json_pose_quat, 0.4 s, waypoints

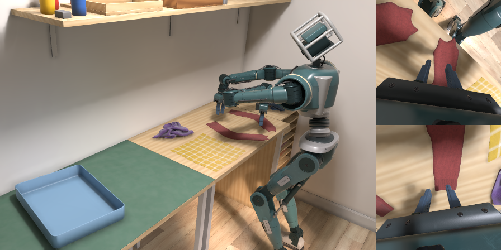R 535 59 867, 1 7 -100, 11 99 7, 36. L 273 17 866, -3 7 -100, -43 90 8, 36. Base. Camera -511 1896 1723, 52 -75 -41, -80 -59 6
{"right": {"position": [0.535, 0.059, 0.867], "rotation": [0.002, 0.057, 0.998, 0.037], "gripper": 0.036}, "left": {"position": [0.273, 0.017, 0.866], "rotation": [0.008, 0.221, -0.975, -0.038], "gripper": 0.036}, "base": [0.000, 0.000, 0.000]}

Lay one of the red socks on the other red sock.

{"right": {"position": [0.535, 0.060, 0.791], "rotation": [0.003, 0.057, 0.998, 0.037]}, "left": {"position": [0.273, 0.018, 0.790], "rotation": [0.008, 0.221, -0.975, -0.036]}}
